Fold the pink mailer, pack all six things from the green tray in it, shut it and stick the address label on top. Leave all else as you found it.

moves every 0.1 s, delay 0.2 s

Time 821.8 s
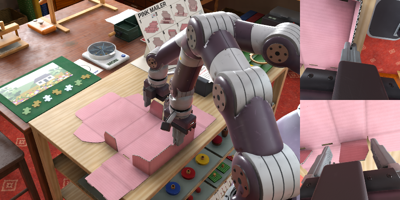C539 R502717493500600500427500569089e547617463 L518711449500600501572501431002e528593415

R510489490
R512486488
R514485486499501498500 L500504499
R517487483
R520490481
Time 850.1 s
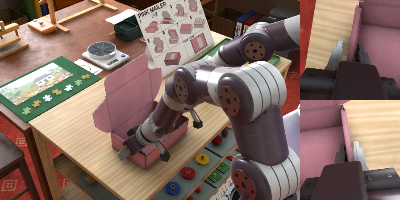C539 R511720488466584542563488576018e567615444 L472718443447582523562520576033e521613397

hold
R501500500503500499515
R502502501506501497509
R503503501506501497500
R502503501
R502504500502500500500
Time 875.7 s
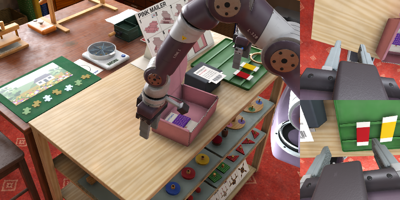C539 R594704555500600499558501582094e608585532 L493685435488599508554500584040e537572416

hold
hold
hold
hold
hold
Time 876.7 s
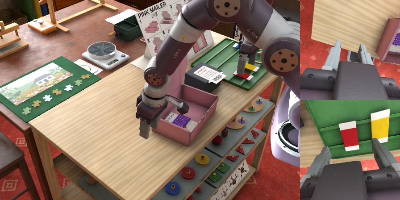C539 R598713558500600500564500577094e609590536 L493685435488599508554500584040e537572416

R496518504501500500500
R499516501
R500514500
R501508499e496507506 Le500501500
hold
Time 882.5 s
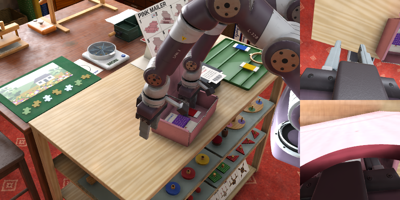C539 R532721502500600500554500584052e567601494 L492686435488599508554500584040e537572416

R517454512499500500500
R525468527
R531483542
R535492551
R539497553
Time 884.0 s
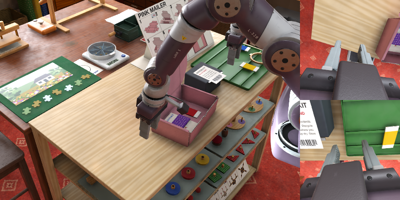C539 R587700559499600499554502584052e608582531 L493685435488599508554500584040e537572416

R544531536500505499500
R534527528501504499500
R518514513
R506502503
R501498499501501499500
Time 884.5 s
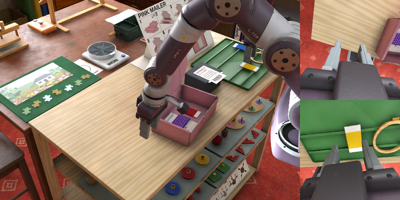C539 R607712576499600499559501581052e618594543 L493685436488599508554500584040e537572416

hold
hold
hold
R500508498500500500503
R499516497
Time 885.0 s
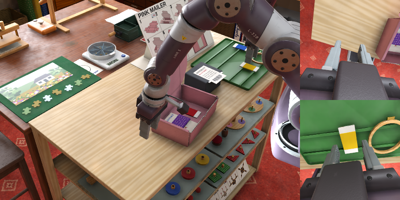C539 R608712576500600500559500581052e618594543 L493685436488599508554500584040e537572416

R499519497
R500517498
R501515498501501500500
R501512499
R500507499
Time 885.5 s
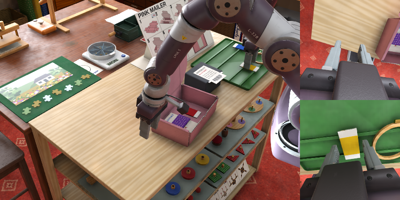C539 R607720576500600499559500581055e617600546 L493685436488599508554500584040e537572416

hold
hold
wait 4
R500498498
hold
hold
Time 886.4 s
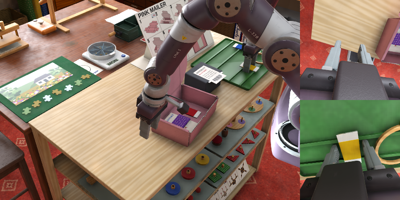C539 R607723576500600500560500580055e616603546 L493685436488599508554500584040e537572416

hold
R501499499500500500480
hold
hold
hold
R499490499
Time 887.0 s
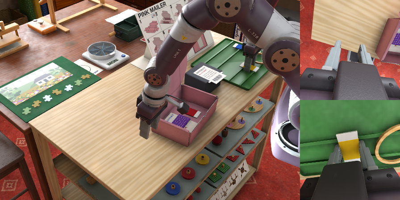C539 R607723575500600500560500580039e616603546 L493685436488599508554500584040e537572416

R497473497500499500495
R490460490500498500500
R478457479500496500500e488462480 Le500501500
R467461470500496500500
R460468465499496500500
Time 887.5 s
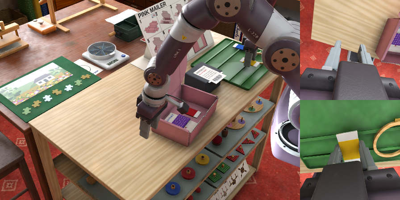C539 R605714574500600501559499581039e616595543 L493685436488599508554500584040e537572416

R456477461498496500500
R454486459
R452493457499499501500
R451497456
R450499455
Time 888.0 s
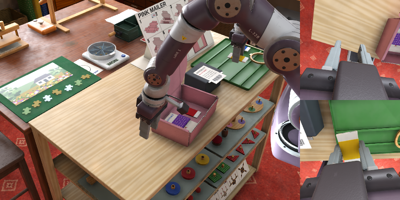C539 R582699554501600501553499584039e600580525 L493685435488599508554500584040e537573416

R450500455
R451500455
R453500454
R457500452
R461501450
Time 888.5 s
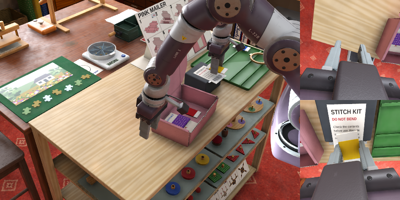C539 R559699534501600501553498585039e588581513 L493685435488599508554500584040e537572416

R464503450
R467505453
R475514461
R484528475
R492538486
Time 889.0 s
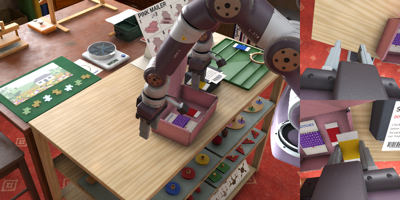C539 R538701507501600501553498585039e574587495 L493686435488599508554500584040e537572416

R496540492
R498535496
R500528498
R502519499
R502509500
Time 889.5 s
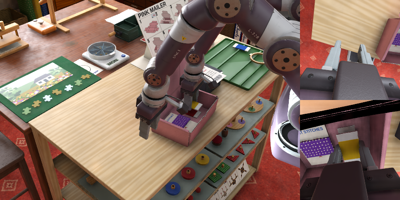C539 R534718501501600501553499585039e568600493 L492686435488599508554500584040e537572416

hold
hold
R501499500
hold
hold
R502499501
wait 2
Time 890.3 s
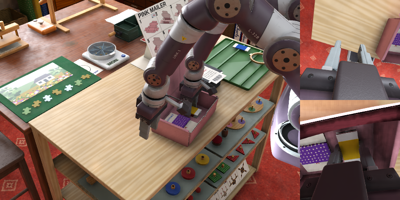C539 R534723501500600501553499585039e566604494 L493686435488599508554500584040e537572416

hold
R501499500500500500514
R501499500500500500513
hold
hold
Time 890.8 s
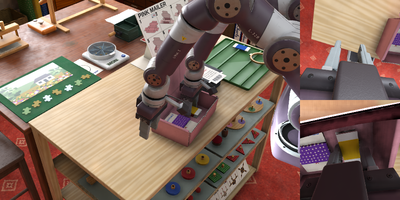C539 R534723501501600501553499585053e566604494 L493686435488599508554500584040e537572416

R501489500500500502500
R502470500502500504500
R504456503505500508500
R506453506509500513500
R510457511510500516500
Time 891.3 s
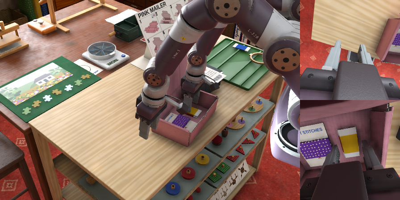C539 R534713502494600504553500585052e571594492 L492686435488599508554500584040e537572416

R519469523506500512500
R528482538503500507500
R533492551
R536497556
R535499558
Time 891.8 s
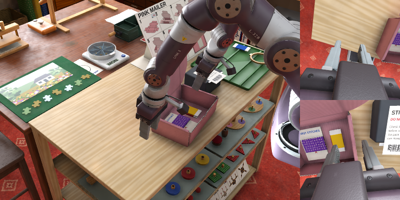C539 R545699517476596514553501585052e587581498 L493685435488599508554500584040e537573416

R533499557
R529499552
R525499547
R523499543
R522499542
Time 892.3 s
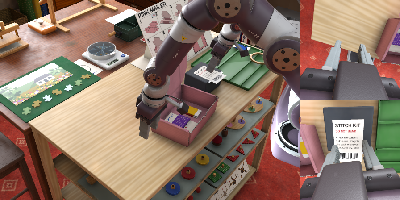C539 R559699542476596513553502585052e591578517 L493686435488599508554500584040e537573416

R522499542e518506523 Le497500501
R523499546e522510521
R530501554501501499500
R534502559
R533509557501501499500
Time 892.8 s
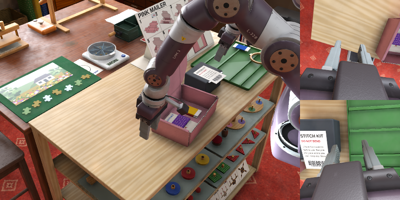C539 R572699569476596514553501585052e604582533 L493686435488599508554500584040e537572416

R532512557
R530514557501501500500
R530515557501501500500
R531515557501501500500
R531514557501502500500
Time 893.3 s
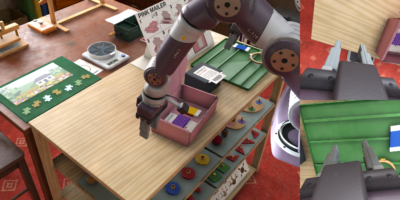C539 R588705599476596513554502584052e616597548 L493685436488599508554500584040e537572416

R529514556
R524512546502501500500
R513507524
R503501507
hold
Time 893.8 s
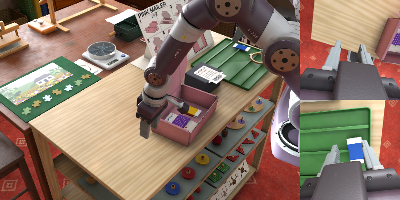C539 R602712623477596514556502583052e625620556 L493685436488599508554500584040e537572416

hold
R499511498501501500500
R498523499501502500500
R498526499
R499519499
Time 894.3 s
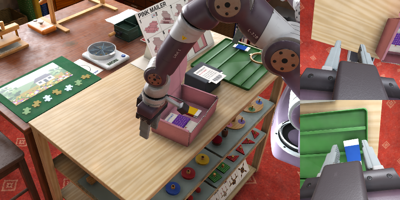C539 R601717623477596516557500582052e625624556 L493685436488599508554500584040e537572416

R500510498501500500500
hold
hold
hold
hold
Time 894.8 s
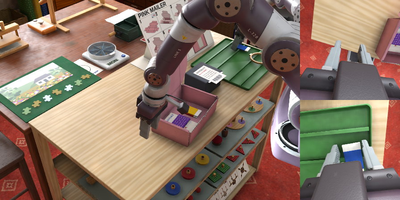C539 R601722623477596516558500582052e624629557 L493685436488599508554500584040e537572416

hold
hold
R500498498
hold
hold
R500499498
hold
R500499498500500500483
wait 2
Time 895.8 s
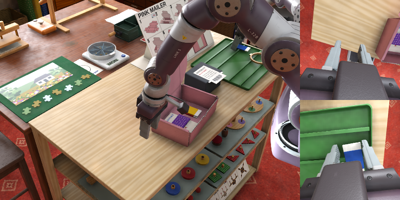C539 R601722623477596516558500582052e624628557 L493685436488599508554500584040e537572416

hold
R500489498
R500473495500500500495
R494466484
R484470465499499500500
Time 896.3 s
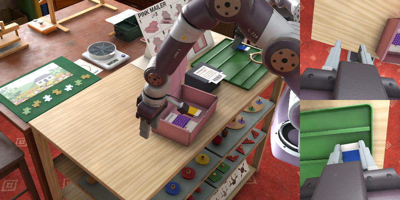C539 R600720623477596517558500582039e624623556 L493685436488599508554500584040e537572416

R475476451499498500500
R471480444
R470482441499498500500
R470482441499497500500
R470482441
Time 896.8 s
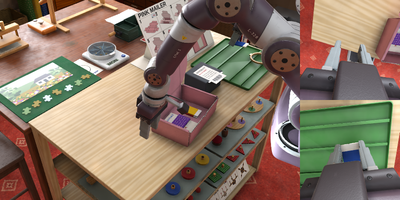C539 R591707605477596517557499582039e618601550 L493685436488599508554500584040e537572416

R471484440499498500500
R470487440
R469491440
R469495440499499500500
R470498439
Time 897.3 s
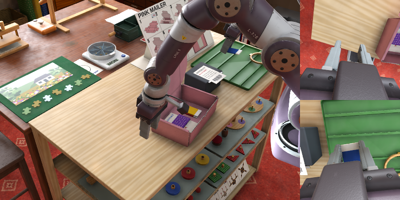C539 R574699572477596516554499584039e604582532 L493685436488599508554500584040e537572416

R470499439
R470500439
R469500440
R467500442
R464501446
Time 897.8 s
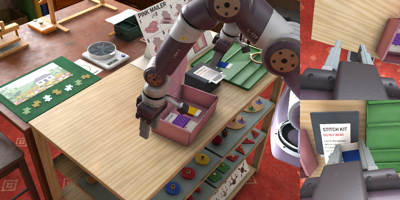C539 R560698544477596516554499584039e594579516 L493685435488599508554500584040e537572416

R461501452
R460501458
R461502464
R464504468
R472515474
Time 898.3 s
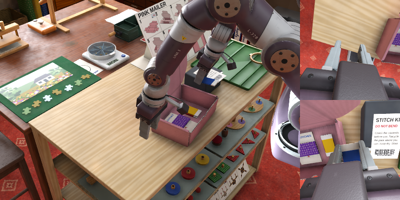C539 R539699516478596516554498584039e578580496 L492686435488599508554500584040e537572416

R481528480
R489537488
R494538493
R498532497
R500524499
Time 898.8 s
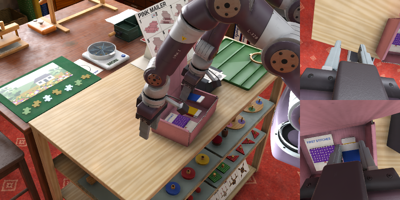C539 R529710506478596515554499584039e569591491 L493686435488599508554500584040e537572416

R501513500
R501505500
hold
hold
hold
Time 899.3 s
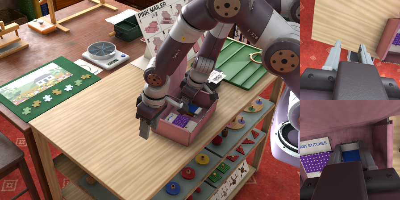C539 R528721505477596515554499584039e567601491 L493685435488599508554500584040e537572416

hold
R502500501
hold
hold
hold
R501500500499500500515
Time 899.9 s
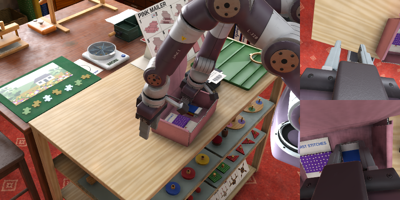C539 R528721505477596515553499585039e567601491 L493686435488599508554500584040e537572416

R501500500499500500513
hold
hold
R502495500
R503487500500500499500
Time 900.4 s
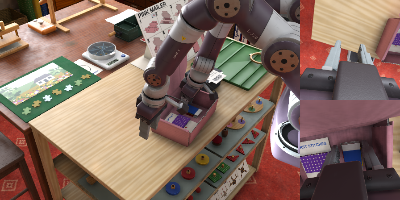C539 R528721505477596515554500584052e567601492 L493686435488599508554500584040e537572416

R505480499499500498500
R505479499498500497500
R506479500498500496500
R510480500497500494500
R512481499495500492500
